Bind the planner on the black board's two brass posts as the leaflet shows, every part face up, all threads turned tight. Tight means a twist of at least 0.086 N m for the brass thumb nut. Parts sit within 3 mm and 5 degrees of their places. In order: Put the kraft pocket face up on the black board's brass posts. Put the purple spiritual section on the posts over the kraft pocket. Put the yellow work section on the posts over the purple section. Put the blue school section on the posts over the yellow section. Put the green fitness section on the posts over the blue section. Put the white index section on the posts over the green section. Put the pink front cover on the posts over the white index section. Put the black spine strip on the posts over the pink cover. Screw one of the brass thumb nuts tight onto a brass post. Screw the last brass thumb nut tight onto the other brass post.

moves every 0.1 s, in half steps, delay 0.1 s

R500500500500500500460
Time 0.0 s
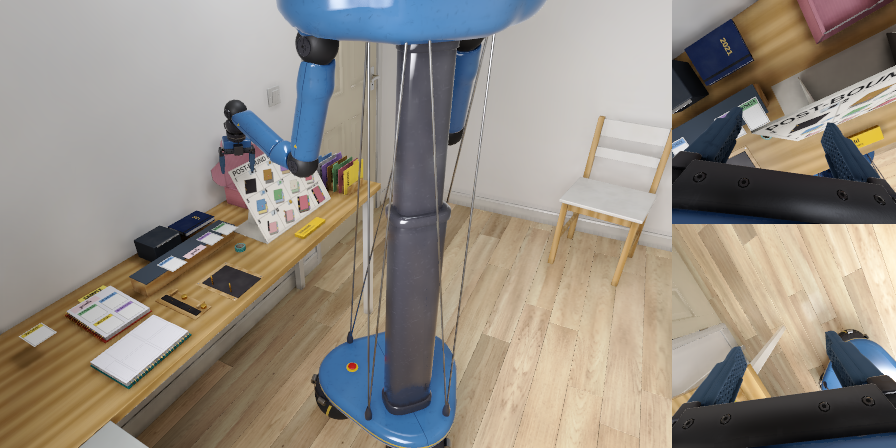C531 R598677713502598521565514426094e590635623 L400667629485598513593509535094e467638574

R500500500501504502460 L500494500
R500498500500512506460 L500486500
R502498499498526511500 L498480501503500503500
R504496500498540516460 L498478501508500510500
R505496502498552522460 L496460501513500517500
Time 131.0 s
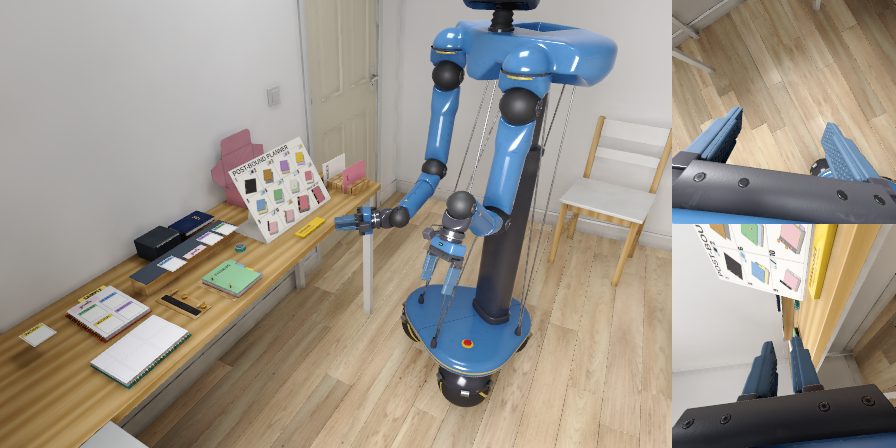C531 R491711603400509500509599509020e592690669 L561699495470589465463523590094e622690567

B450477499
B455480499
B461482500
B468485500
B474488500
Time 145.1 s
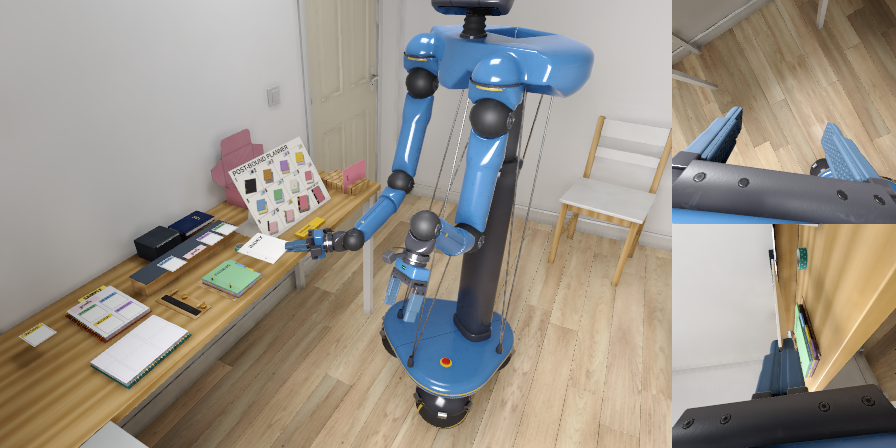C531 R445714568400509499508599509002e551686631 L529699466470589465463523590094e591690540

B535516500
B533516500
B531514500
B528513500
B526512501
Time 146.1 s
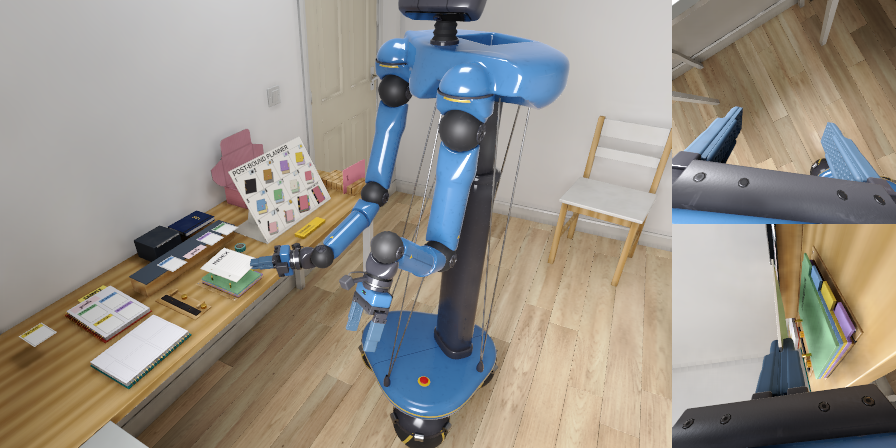C531 R420714546400509499508599509002e526686608 L504699444470589465463523590094e565690517

B508503500
B504502500
hold
hold
hold
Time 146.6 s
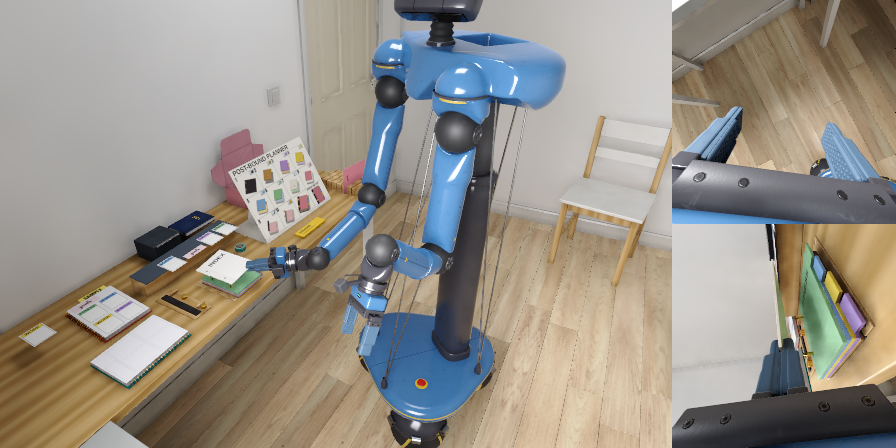C531 R418714544400509499508599509002e523686605 L502699442470589465463523590094e562690514

hold
hold
R503508501
R508514503
R511516502
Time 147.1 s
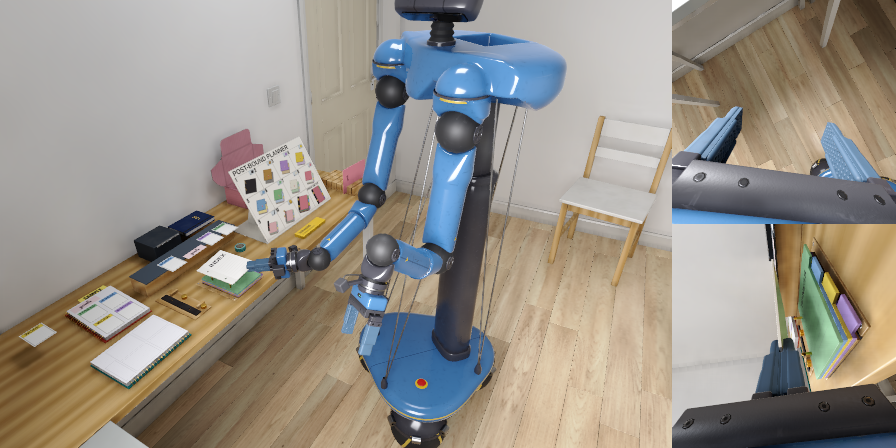C531 R418715544400509499508599509002e523686605 L502699442470589465463523590094e563690514

R510516503
R505514502
R501512502
R500512500
R500512500
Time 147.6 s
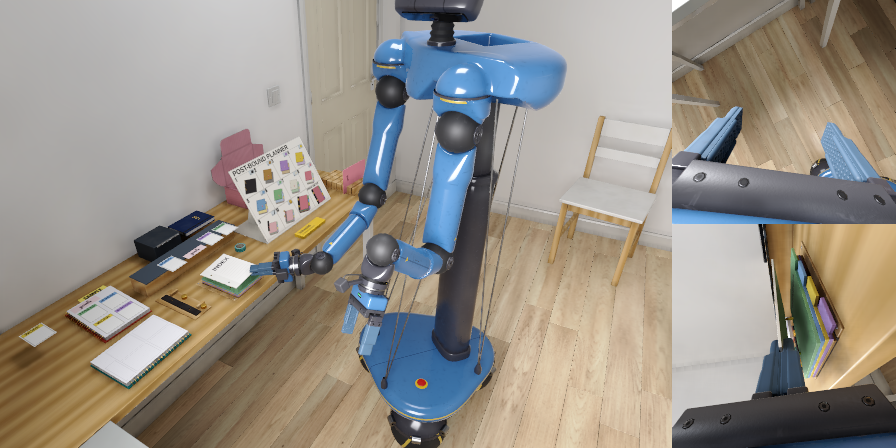C531 R420719544400508499508599509002e523686605 L502699442470589465463523590094e563690514

R500512500
R500514500
hold
R499502498
hold
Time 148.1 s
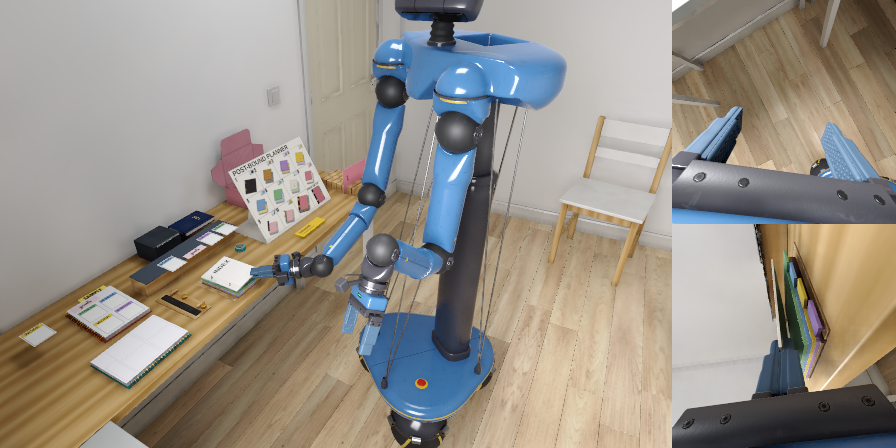C531 R420722544400508499508599509002e522685604 L502699442470589465463523590094e563690514

R500498500
hold
R500498500500500500510
R500500500500500500507
hold
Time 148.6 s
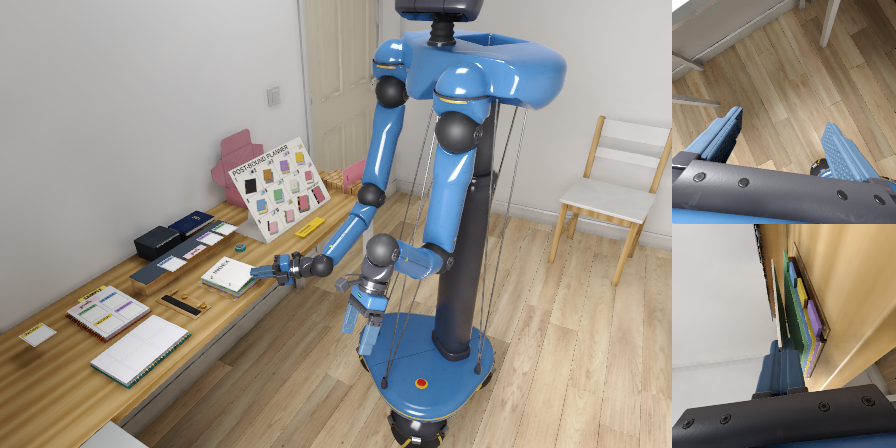C531 R420722544400509499509599509002e522685604 L502699442470589465463523590094e563690514

hold
hold
R508498503
R518496508
R531494514
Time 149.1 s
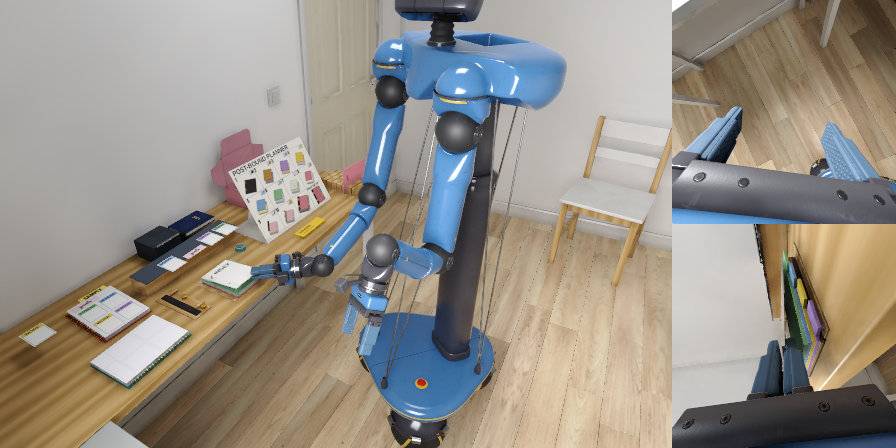C531 R421722545400509499509599509008e523686604 L502699442470589465463523590094e563690514

R541492518
R546488521
R542482520500500500512
R528470513
R513460506
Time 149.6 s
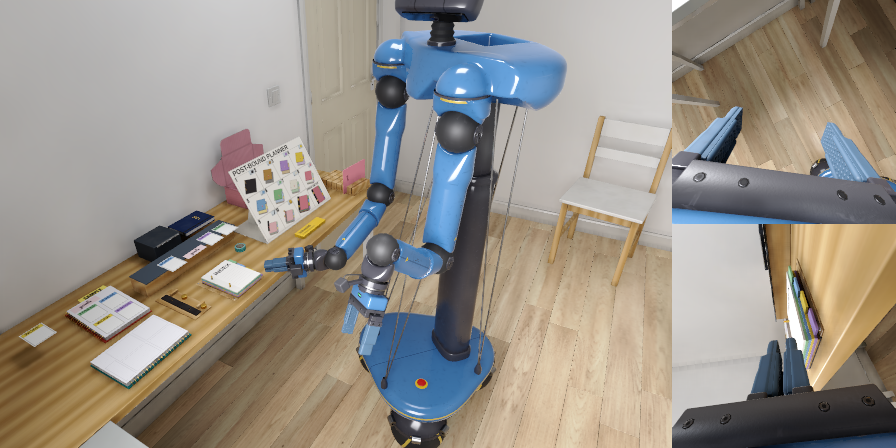C531 R432718550400509499509599509008e531689614 L502699442470589465463523590094e563690514

R500460500
R494468496
R495480498
hold
hold
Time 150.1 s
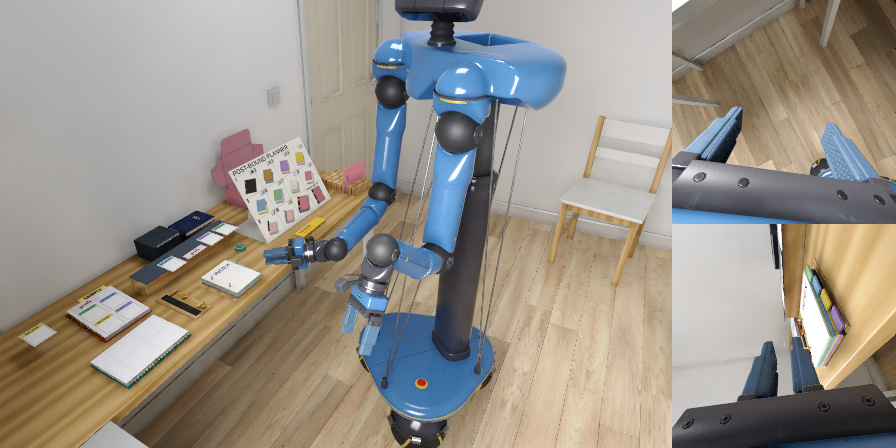C531 R432710549400509499509599509020e533690616 L502699442470589465463523590094e563690514

hold
B498499500
B493497500
B486493500
B479489500
B471486501
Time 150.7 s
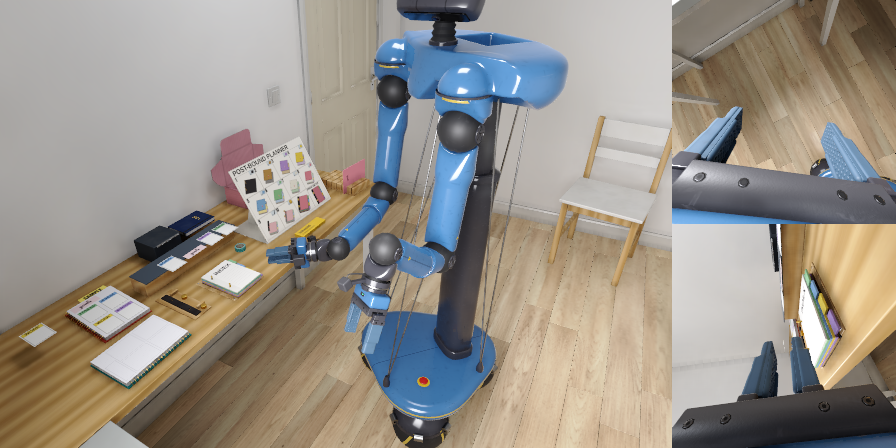C531 R435710552400509499509599509020e535690618 L505699444470589465463523590094e565690517

B465483501
B459480500
B454478500
B450476501
B447474501
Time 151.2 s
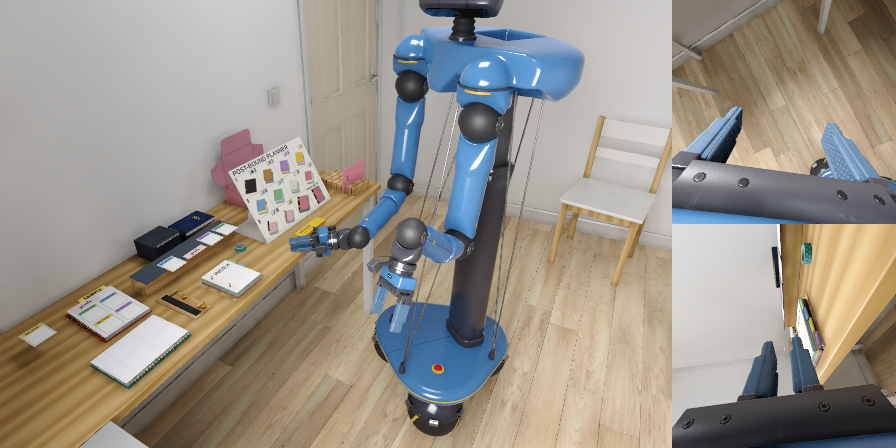C531 R453710569400509499509599509020e552690634 L524699461470589465462523590094e582690532

B443472501
B441471501
B439470501
B439470501
B439470501
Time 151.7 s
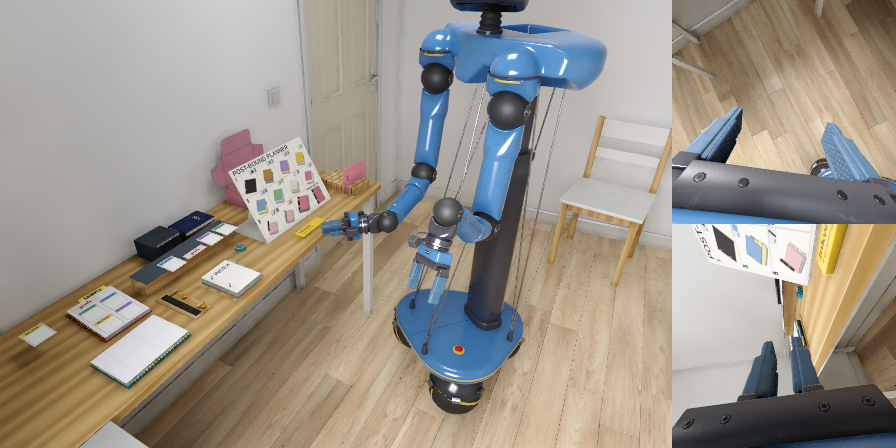C531 R480710593400509498509599509020e578690658 L551699486470589465462523590094e608690556

B440471501
B441472500
B445473500
B449475501
B453477501
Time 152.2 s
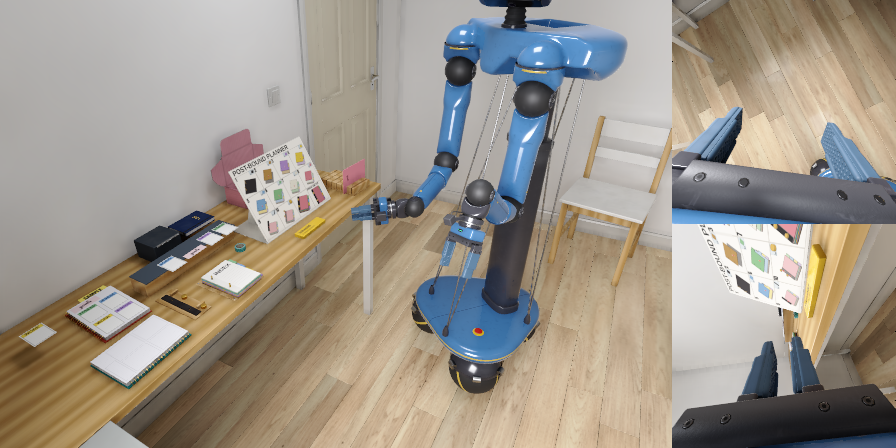C531 R507710618400509498508599509020e604690683 L578698511470589464462523589094e635690582

B457479501
B463482500
B470485500
B476488500
B483492501
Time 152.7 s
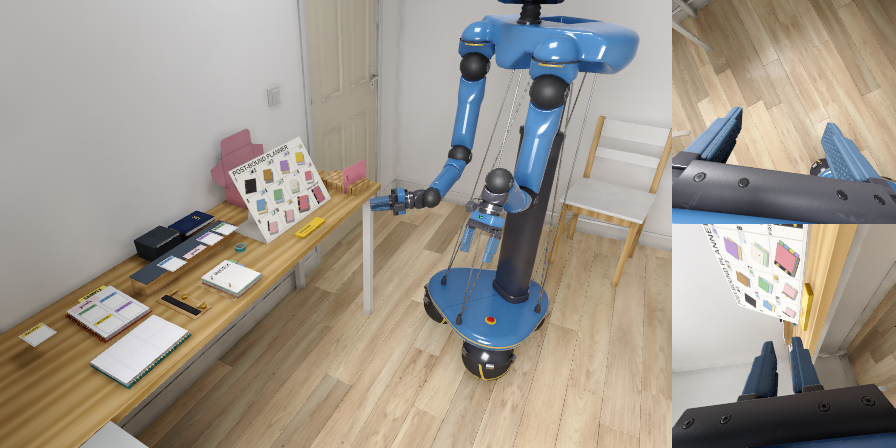C531 R524710634400509498508599509020e622690700 L595698527470589464462523589094e653690599

B490496500
hold
hold
hold
hold
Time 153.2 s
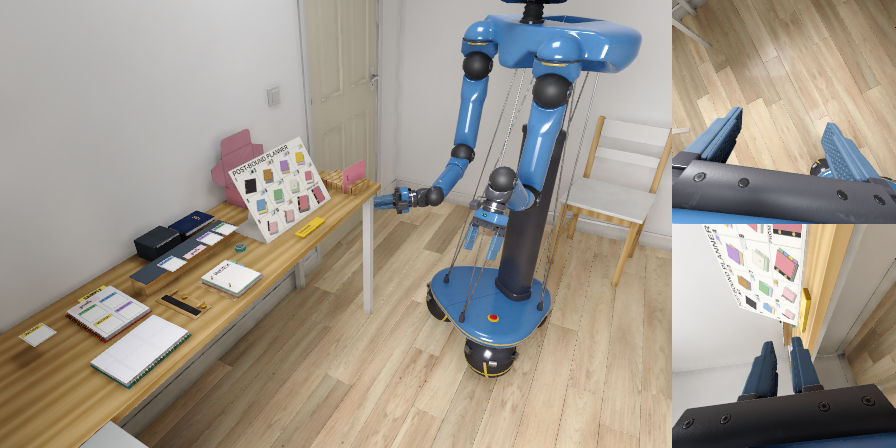C531 R526710636400509498509599509020e627690704 L598699529470589464462523589094e657690602

hold
hold
hold
hold
R500500511493506498500
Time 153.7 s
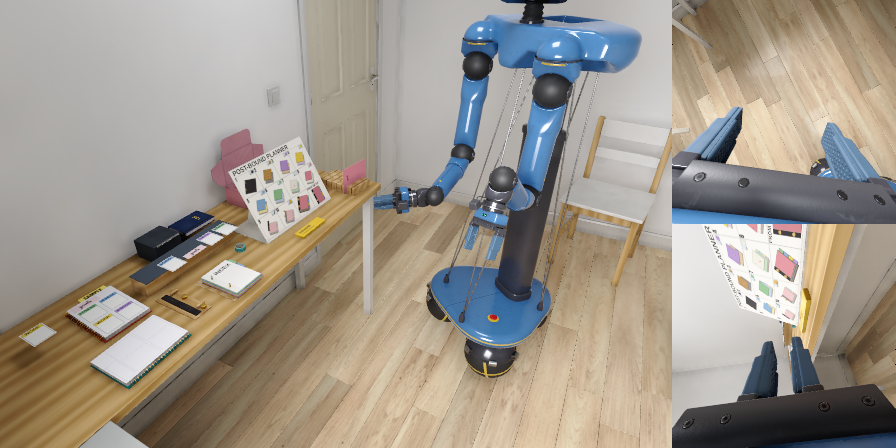C531 R526710636400509498509599509020e626690704 L598699529470589464462523589094e657690602

R500498523481514496500
R501496542467524493500
R502494557456534491500
R503496565449540490500
R504498567446542488500
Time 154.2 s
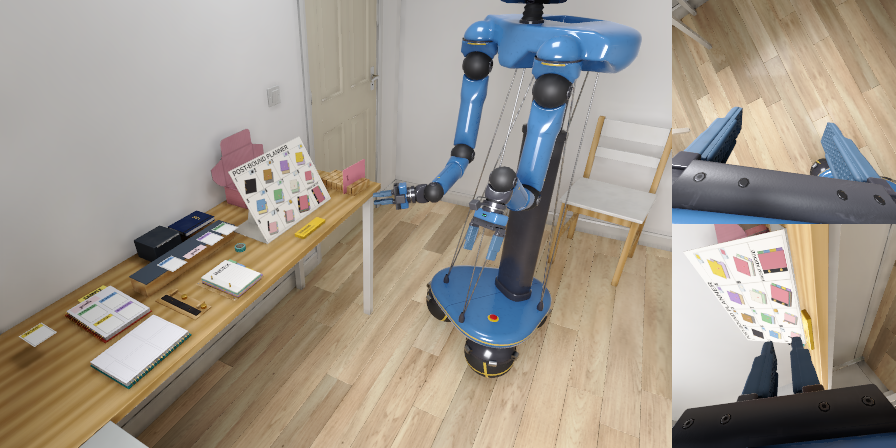C531 R527709647403517516513597478020e627690704 L598699529470589464462523589094e657690602

R505498569444544489500
R505498569444544489500
R506498566447544490500
R508498565447544490500
R507498564445542491500
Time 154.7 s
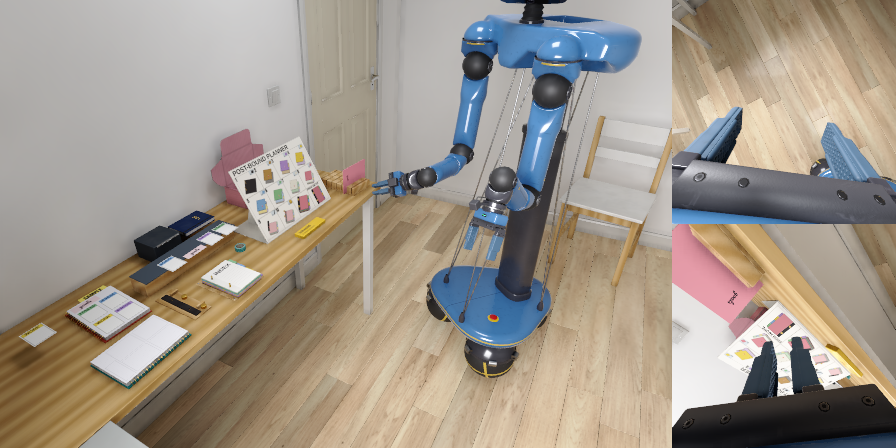C531 R528709665417541539502570429020e626690706 L598699529470589464462523589094e657690602

R507498564444542489500
R507498562444542489500
R506498560445544491500
R508498559447544490500
R507498557445542491500
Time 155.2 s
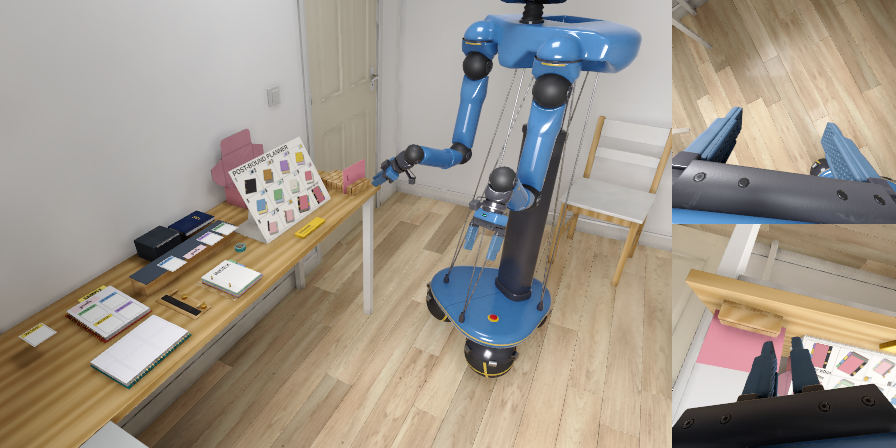C531 R530708683439570538471525408020e625690709 L598699529470589464462523589094e657690602

R507498557445542491500
R507496557445542491500
R506494554445542491500
R506494554445542491500
R506494554445542491500
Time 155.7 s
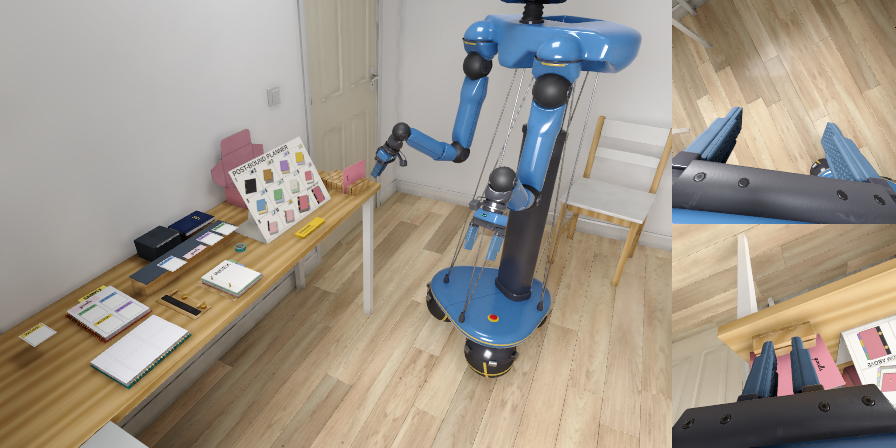C531 R532707698458589515436483425020e624691713 L598699529470589465462523589094e657690602

R506492554445542491500
R503490552445542491500
R501490553445542491500
R501488553445540491500
R501488553445540491500
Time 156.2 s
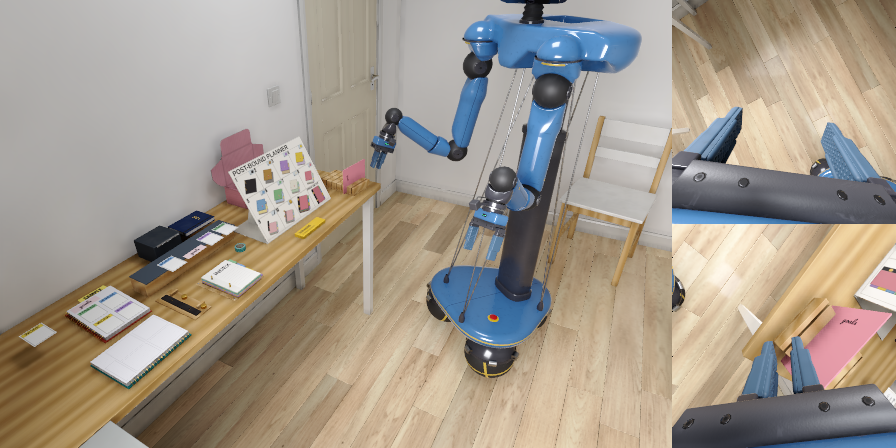C531 R533705713465592481412461473020e623690718 L598699529470589465462523589094e657690602

R501486553445542491500
R500482556444542489500
R500480556444540489500
R501480558443538490500
R501480558443538490500
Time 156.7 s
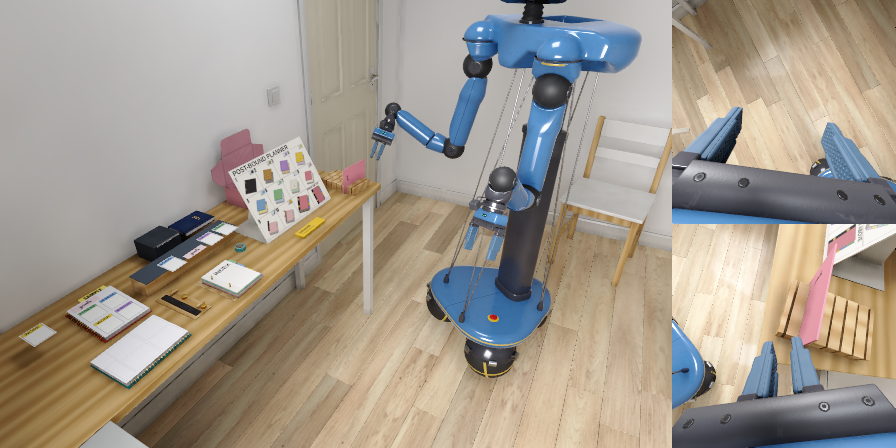C531 R533700729459576449409471529020e621690725 L598699529470589465462523589094e657690602

R497480555446538488500
R492488540455532489500
R487498522466524494500
R485506506481514496500
R487508494493506498500
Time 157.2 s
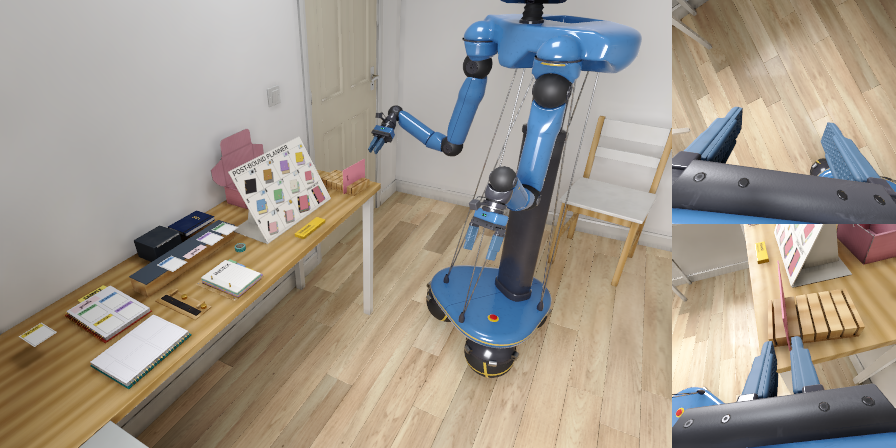C531 R531698740447554434421499562020e621689730 L598699529470589464462523589094e657690602

R493506492
hold
R500500500500500500500
hold
R499500498
R495506491
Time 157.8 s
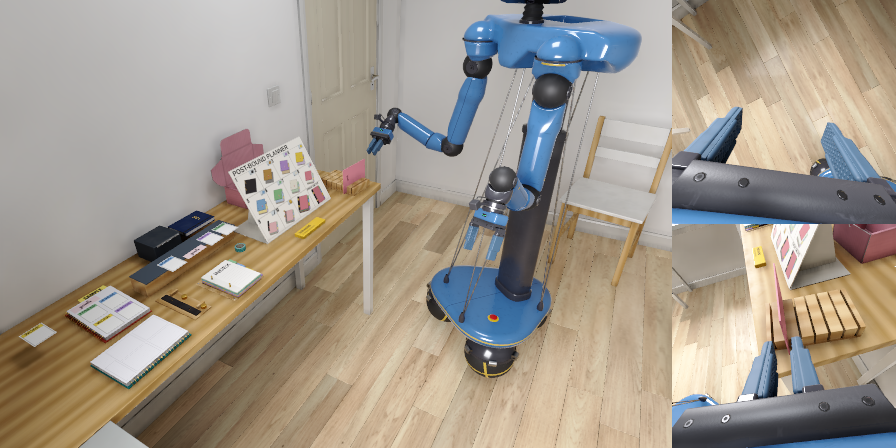C531 R530699739447553434422500563020e621689729 L598699529470589464462523589094e657690602

R489512483
R478520470
R470528462
R470532460
R473528463
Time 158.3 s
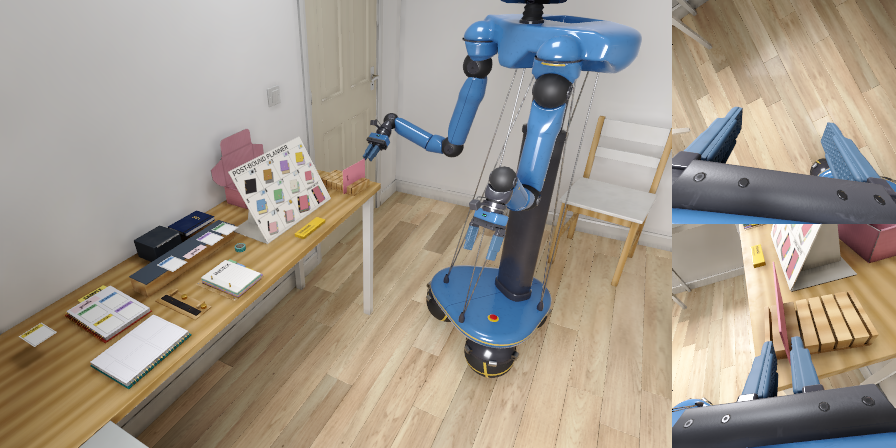C531 R524704731447553434422500563020e621690728 L598699529470589464462523589094e657690602

R481520473
R487512483
hold
R499500498
R500500500500500500480
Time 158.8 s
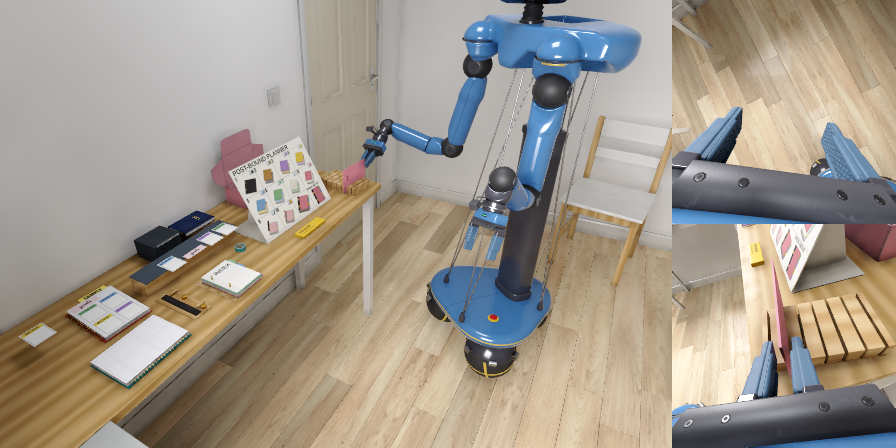C531 R520708726447553434422500563020e620690726 L598699529470589464462523589094e657690602

hold
hold
hold
hold
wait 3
R500492500
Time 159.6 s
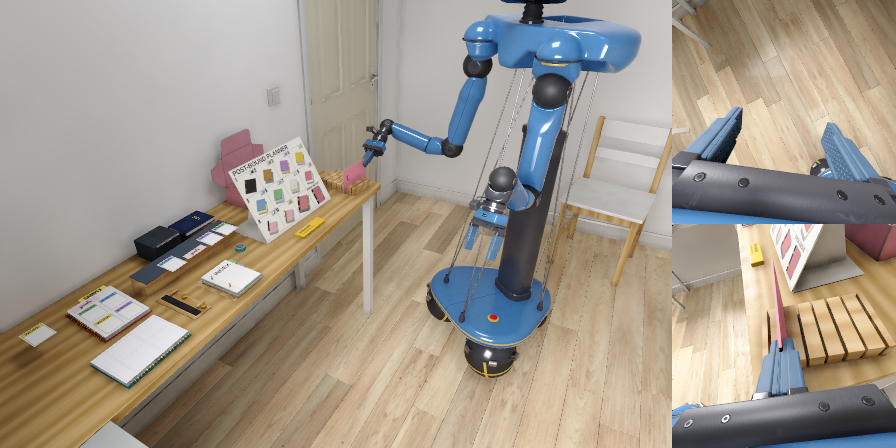C531 R520708726447553434422500563002e620690726 L598699529470589464462523589094e657690602

R500480500
R500464500
R502446499
R500424500
R500410500501500502500
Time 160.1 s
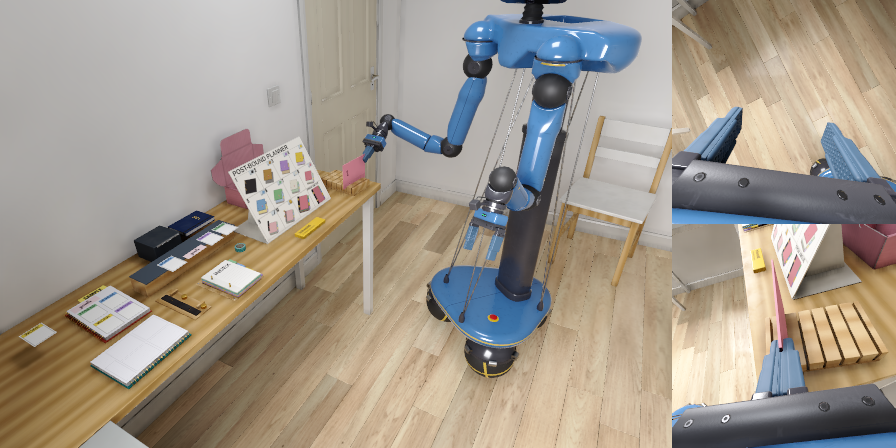C531 R520701726447553434422500563002e619689727 L598699529470589464462523589094e657690602

R501416491510494503500
R500430478522488507500
R500460466537480512500
R499490453551472515500
R499506447558468516500
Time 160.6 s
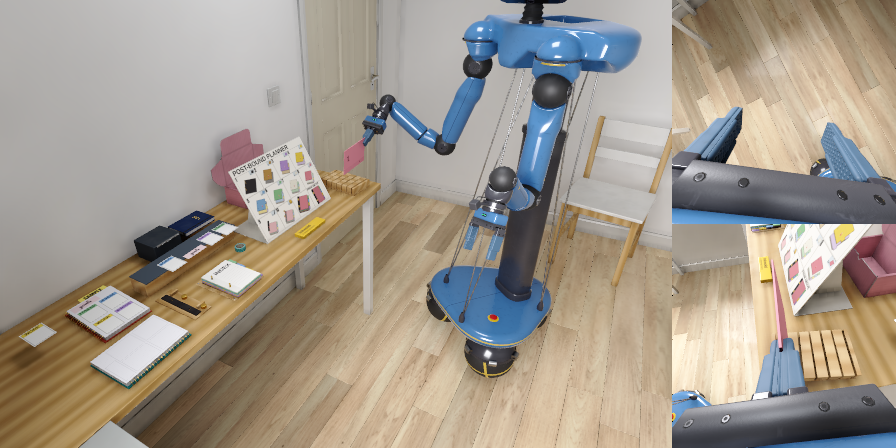C531 R520681722449562440417486555002e611687729 L598699529470589464462523589094e657690602

R499510447558466518500
R498510449558466518500
R498510449560466518500
R496510450560466518500
R497508452560466518500
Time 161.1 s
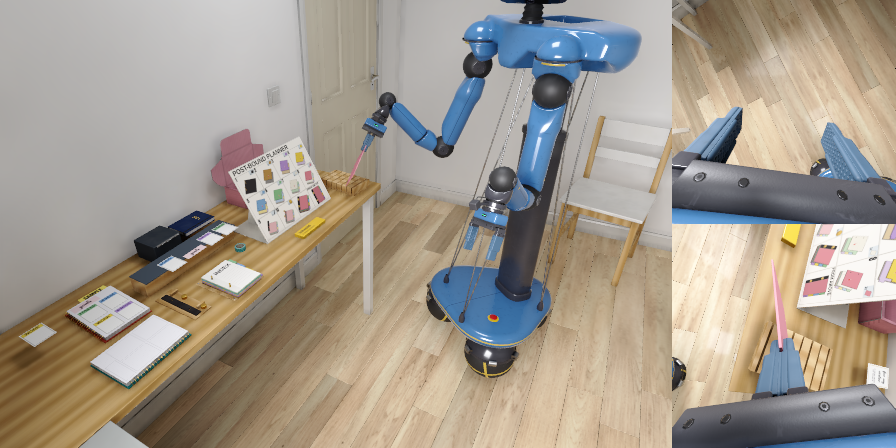C531 R519684707453581466412452507002e608687721 L598699529471589464462523589094e657690602

R497508452561466515500
R496506450561468515500
R494506451561468515500
R495506453561466515500
R494506451561464515500
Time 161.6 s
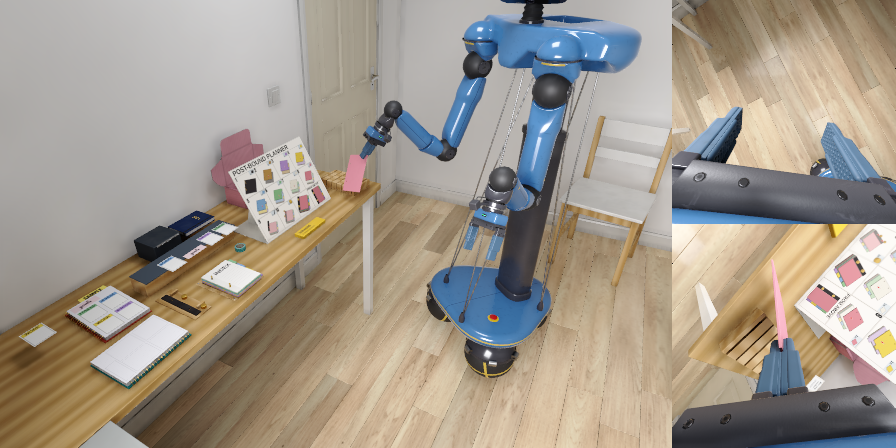C531 R518686695447585497425451456002e610687710 L598699529471589464462523589094e657690602

R494508451561466513500
R494508451561466513500
R493508449560466511500
R493508449560466511500
R493508447560464511500
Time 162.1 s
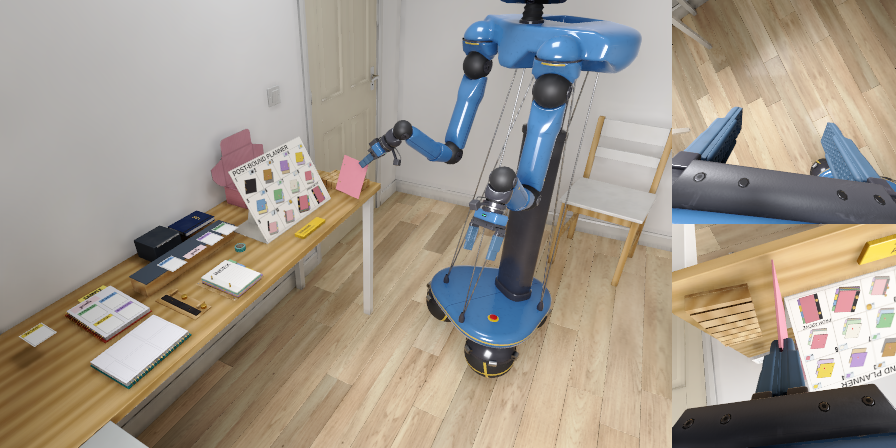C531 R516689679431568526455488411002e614688704 L598699529471589464462523589094e657690602

R494514446562464511500
R494520445562466511500
R493526443561466509500
R493528443562464506500
R495530442562464506500
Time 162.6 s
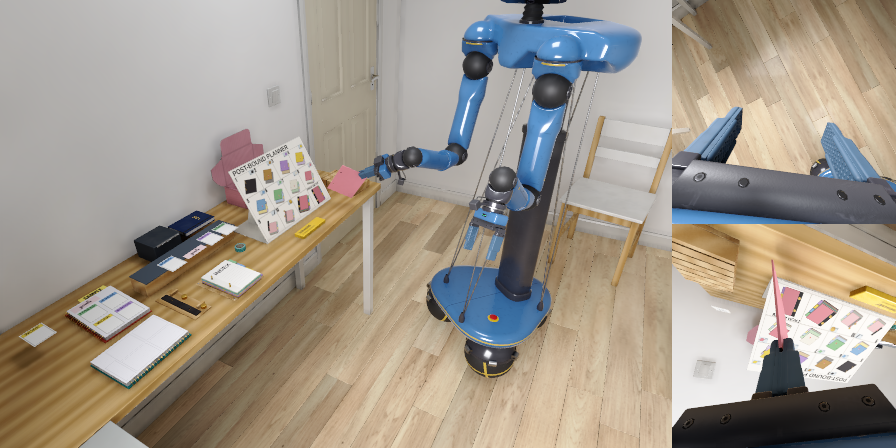C531 R514693664415542533485542410002e618688700 L598699529470589464462523589094e657690602

R494532440560466507500
R495532438562466506500
R495534438562466504500
R496538439562466504500
R496538439562466504500
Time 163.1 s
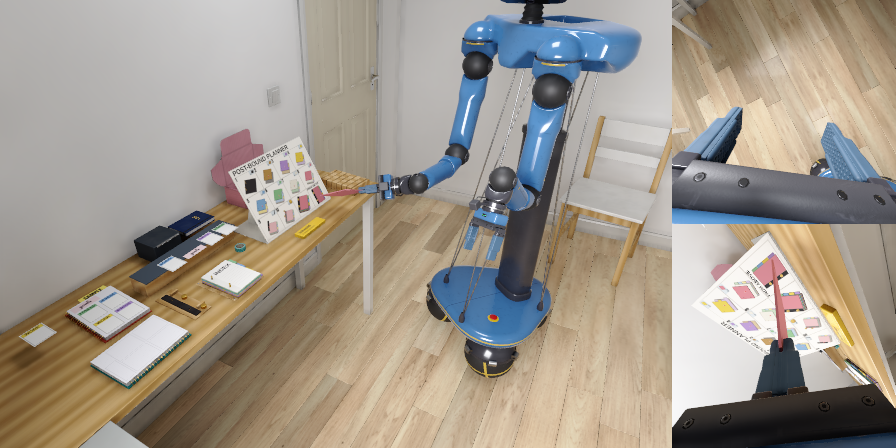C531 R513703647404519521506586449002e619687697 L598699529470589464462523589094e657690602

R496538439560468505500
R498536445555472505500
R499528458542478503500
R500516472527486503500
R499508487513492501500
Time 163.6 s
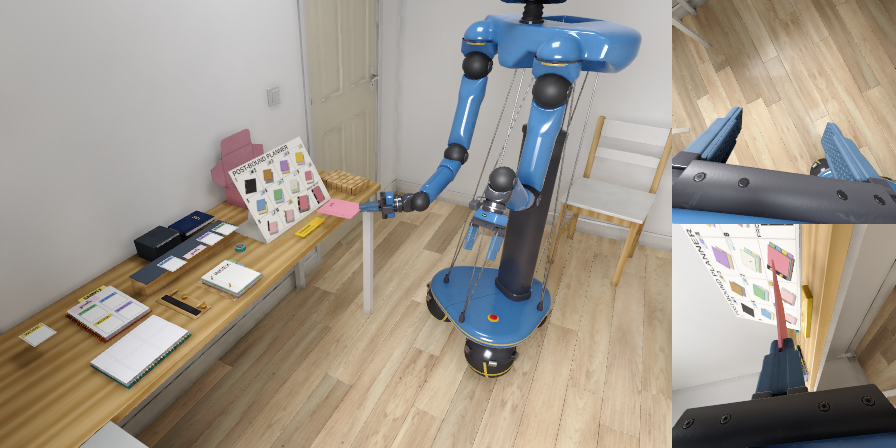C531 R512712631400509501509600503002e616686692 L598699529470589464462523589094e657690602

hold
hold
hold
B501500500
B503501500
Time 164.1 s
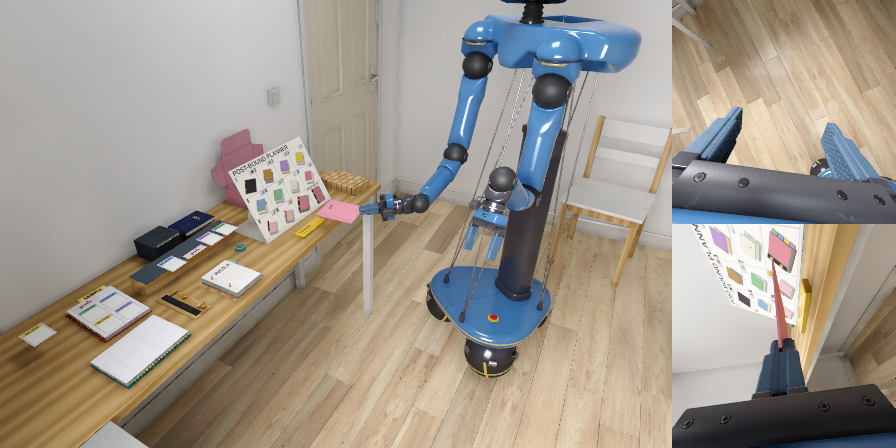C531 R512714630400508498508599509002e616685692 L598699529470589464462523589094e657690602

B506503500
R500500500 B509505500
B513507500
R499500498502500499500 B516508500
B519509500
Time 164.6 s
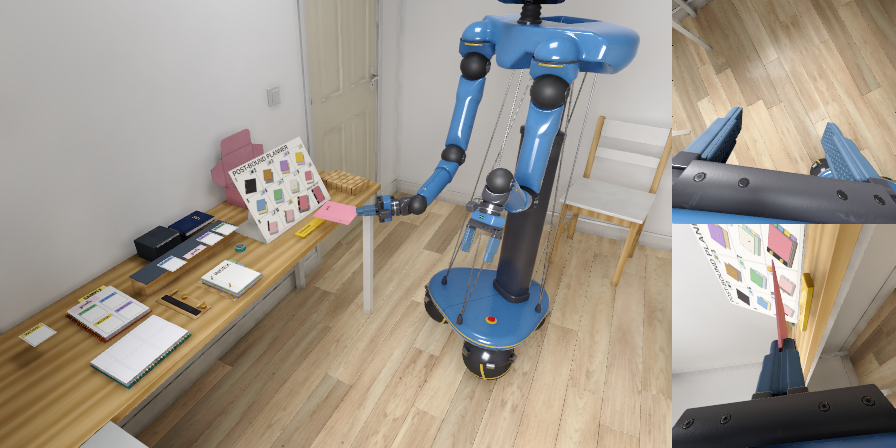C531 R508713626400508498508599509002e613686689 L594699525470589464462523589094e654690599

B521510500
B524512500
B526513499
B529514499
B531515500
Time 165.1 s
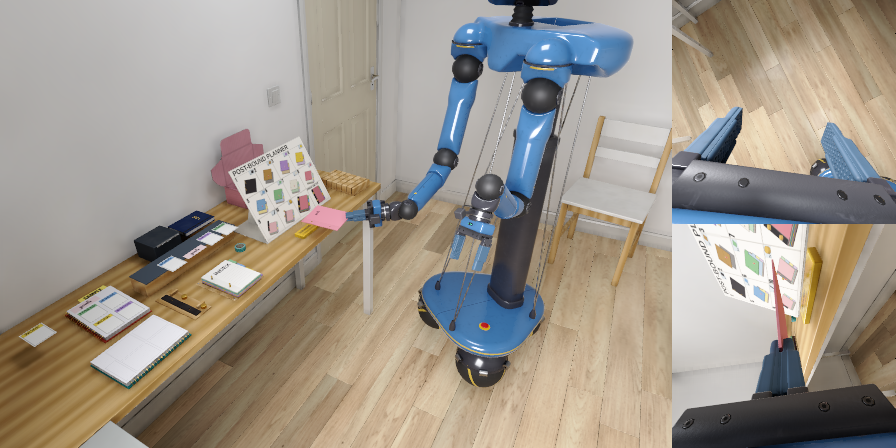C531 R497713616400509498509599509002e603686680 L583699516470589464462523589094e644690590

B533516500
B535517500
B536518500
B537518500
B539519500
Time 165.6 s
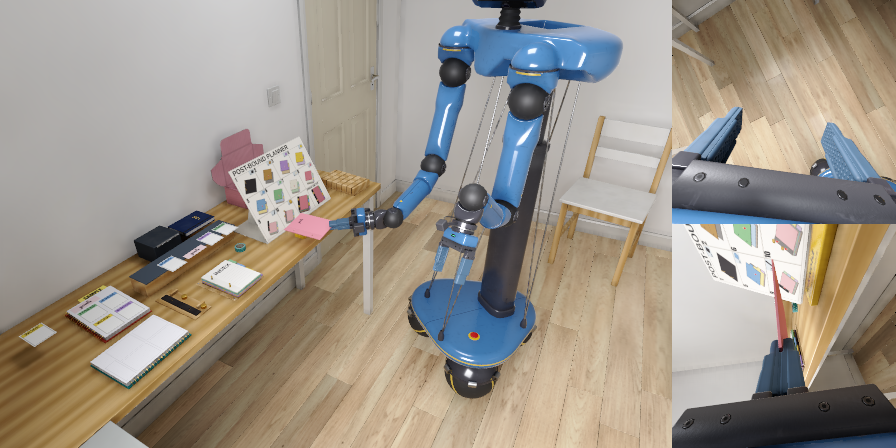C531 R482713602400509498509599509002e588686665 L568699501470589464462523589094e629690575

B540519500
B540520499
B540520499
B541520500
B541520500
